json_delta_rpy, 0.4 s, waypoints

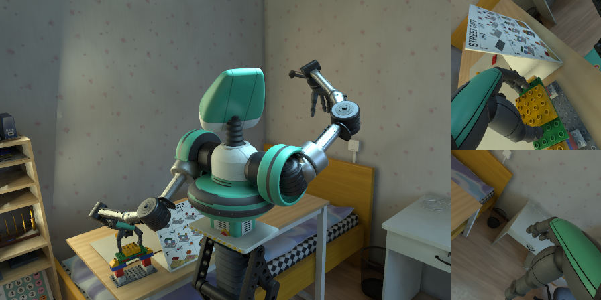R 528 -20 676, 0 0 -100, 100 0 0, 96, tips 15 -12 123, 21 106 124, 4 106 125, -13 107 122, -28 104 102. L -188 483 148, 2 1 -100, -99 16 -2, 70, tips 15 -4 125, 24 -90 126, 6 -89 125, -10 -39 64, -22 -40 58. Base. Camera -883 -835 971, 68 68 -27, 70 -71 -4

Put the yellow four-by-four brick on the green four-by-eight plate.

{"right": {"position": {"x": 0.1, "y": -0.1, "z": 0.0}, "thumb": {"thumb_x": -0.1, "thumb_y": 0.0, "thumb_z": 0.0}}, "left": {"position": {"x": -14.9, "y": 1.0, "z": 16.6}, "rotation": {"roll": -1.1, "pitch": 0.1, "yaw": 0.0}, "thumb": {"thumb_x": 0.1, "thumb_y": 0.1, "thumb_z": 0.0}, "index": {"index_x": -0.1, "index_y": -0.7, "index_z": 0.0}, "middle": {"middle_x": 0.0, "middle_y": 0.2, "middle_z": 0.0}, "ring": {"ring_x": 0.0, "ring_y": -1.0, "ring_z": 2.0}, "little": {"little_x": 0.3, "little_y": 0.1, "little_z": 0.1}}, "base": {"forward": 0.0, "left": -0.1, "turn_left": 0.0}}
